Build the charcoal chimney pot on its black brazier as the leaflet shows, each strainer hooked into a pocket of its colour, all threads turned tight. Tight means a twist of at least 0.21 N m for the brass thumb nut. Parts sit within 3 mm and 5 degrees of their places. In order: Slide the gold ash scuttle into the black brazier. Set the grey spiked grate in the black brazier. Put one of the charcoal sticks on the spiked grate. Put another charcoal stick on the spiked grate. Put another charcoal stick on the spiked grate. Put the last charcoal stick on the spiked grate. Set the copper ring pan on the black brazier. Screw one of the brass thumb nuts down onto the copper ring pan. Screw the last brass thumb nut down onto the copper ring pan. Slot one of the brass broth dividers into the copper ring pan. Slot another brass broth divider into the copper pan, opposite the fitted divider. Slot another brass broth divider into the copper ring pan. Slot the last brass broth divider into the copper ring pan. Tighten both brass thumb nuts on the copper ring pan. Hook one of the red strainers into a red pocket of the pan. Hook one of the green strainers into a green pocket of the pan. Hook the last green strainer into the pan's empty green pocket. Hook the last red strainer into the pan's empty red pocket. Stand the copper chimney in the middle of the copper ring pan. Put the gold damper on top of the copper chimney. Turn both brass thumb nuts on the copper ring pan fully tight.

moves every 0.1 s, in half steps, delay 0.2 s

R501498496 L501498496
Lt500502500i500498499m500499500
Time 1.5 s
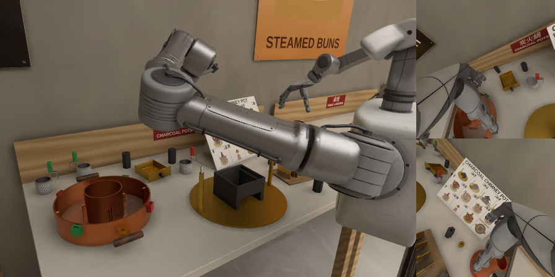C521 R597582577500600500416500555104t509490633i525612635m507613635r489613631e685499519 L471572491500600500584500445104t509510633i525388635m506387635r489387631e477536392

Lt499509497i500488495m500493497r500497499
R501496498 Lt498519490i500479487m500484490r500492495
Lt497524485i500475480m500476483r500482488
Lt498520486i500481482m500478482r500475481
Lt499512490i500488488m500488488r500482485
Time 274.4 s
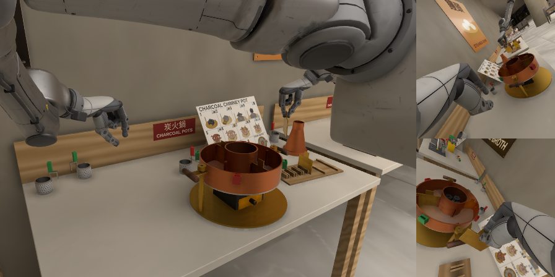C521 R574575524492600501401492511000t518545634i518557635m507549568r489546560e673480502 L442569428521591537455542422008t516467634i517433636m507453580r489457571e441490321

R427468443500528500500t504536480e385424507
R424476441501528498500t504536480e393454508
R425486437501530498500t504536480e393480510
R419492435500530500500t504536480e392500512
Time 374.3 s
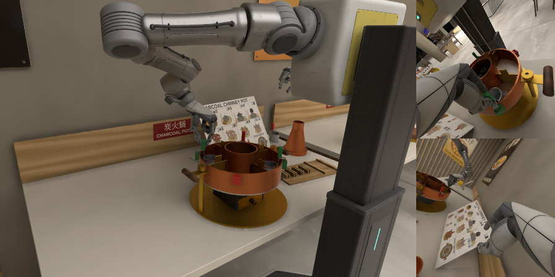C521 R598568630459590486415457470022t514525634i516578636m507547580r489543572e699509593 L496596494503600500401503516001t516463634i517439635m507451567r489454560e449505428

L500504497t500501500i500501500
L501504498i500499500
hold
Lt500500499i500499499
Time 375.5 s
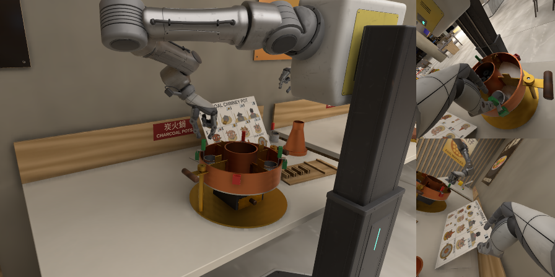C521 R598568630459590486415457470022t514525634i516578636m507547580r489543572e699509593 L496589494503600500401503516011t515469634i516430635m507453573r489455566e449501427

L500494497m500500502
L500496497m500500502
hold
L501498498
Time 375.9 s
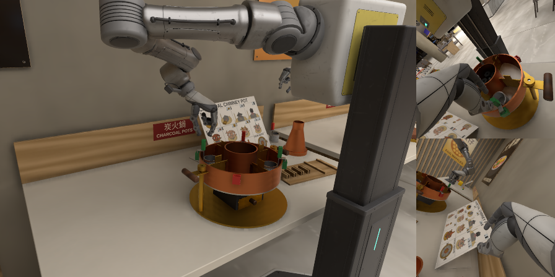C521 R598568630459590486415457470022t514525634i516578636m507547580r489543572e699509593 L496587494503600500401503516010t515468635i517431635m507453579r489456571e449500426

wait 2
R494488508502494494500t500503500i500495499 L497482500500492497500
R488482519504488488500t500504500 L492464504499484494500
R477504533508480483500t501516497i502483496m500500498r500501497 L480448512499476489500
R471538541509476482500t500501500i500498500m500500501r500500499 L468442518500468487500
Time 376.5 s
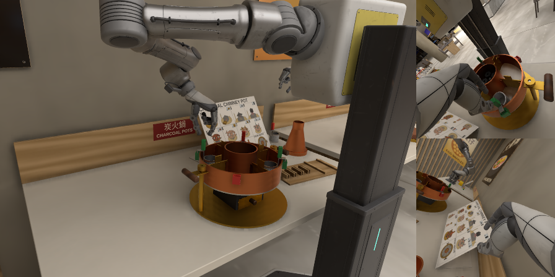C521 R597568631461591486415458469021t514525634i516577636m507547580r489543572e698509594 L496585494503600499401504514010t515468635i517431635m507453580r489456571e449499426

R471562538512474479500t500504499i500496499m500501500 L457442530501464486500
R479572527513474477500t499494502i499506502m500500501r500500502 L450452535501464486500
R485578516514472478500r500500501 L445460538502466484500
R489580511514472478500 L442468541504466485500e499492504
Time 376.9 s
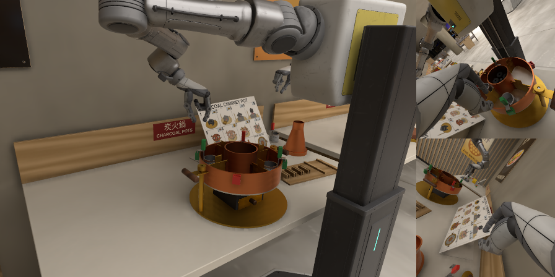C521 R593575639475596486417471453010t516532633i517569634m507547580r489543570e683513603 L490574498512599501401512493010t515468635i517431635m507453580r489456571e451491421

R491580505516474479500 L440478542505464486500
R493578502518476481500 L436486544505464486500
R496568499514480485500 L437492545507464488500
R498554499509488492500 L438496543507464488500
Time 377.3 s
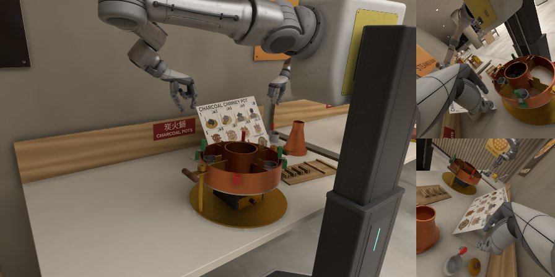C521 R590592642492599493425489435015t515529635i517572635m507547580r489543571e668519608 L478567508521597507408523468010t515468635i517431635m507453580r489456571e451489420

R502536497505494496500 L438498543509464489500
R502522497 L440500545507464491500
R501508498 L442504541509466492500
R501504498 L446508539509468492500
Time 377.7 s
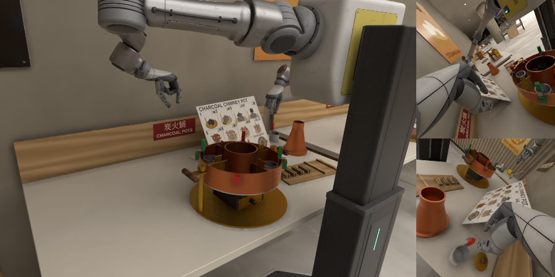C521 R590604643500600499432499427015t515529635i517572635m507547580r489543571e661523609 L466566517527595517420532449010t515468635i517431635m507453580r489456571e450493422

L461514528508474493500
Re492502501 L476514517505482496500e499534502
L492508507
L500502500
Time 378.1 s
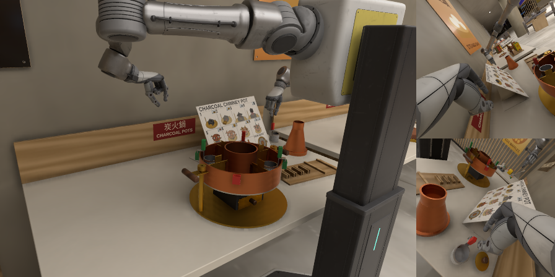C521 R590606643500600500432500427015t515529635i517572635m507547580r489543571e661524609 L453567527528591529438541433010t515468635i517431635m507453580r489456571e450497423

L504498498502500501500
hold
hold
hold
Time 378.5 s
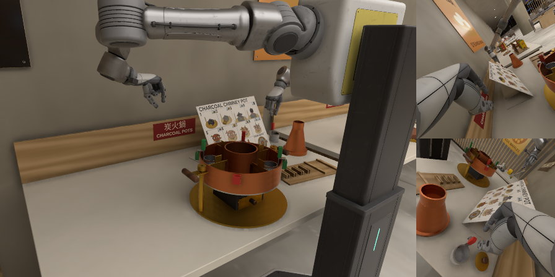C521 R590606643500600500432500427015t515529635i517572635m507547580r489543571e661524609 L451569528528591532441542431010t515468635i517431635m507453580r489456571e450500423

R504498498
L503498500
hold
hold
L504498498
